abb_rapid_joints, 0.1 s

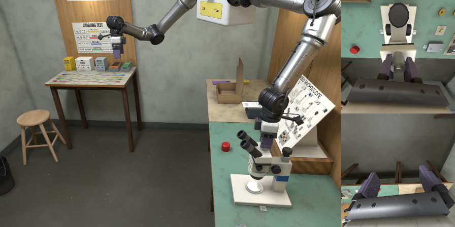R joints 35 25 -26 95 -141 114 51, 541 -253 1204, 1 0 -100, -39 -92 -1, 94. L joints -22 89 -37 91 86 -32 -36, 220 630 1039, -1 1 -100, 64 77 0, 31. Torso joints 667. Base. Camera 836 1172 1587, -34 -80 -49, -91 41 -3
T_ROB_R: MoveAbsJ [35.4,25.5,-26.3,94.8,-141.0,114.4,51.3], vmax, fine, tool0;
T_ROB_R: g_MoveTo 94.0;
T_ROB_L: MoveAbsJ [-22.0,88.9,-36.8,91.1,85.7,-32.0,-36.1], vmax, fine, tool0;
T_ROB_L: g_MoveTo 30.9;
Set_torso [667.0];
Set_base [0.0,0.0,0.0];

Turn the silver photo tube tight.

T_ROB_L: MoveAbsJ [-21.8,89.0,-37.2,91.1,86.1,-31.5,-66.4], vmax, fine, tool0;
T_ROB_L: g_MoveTo 26.3;
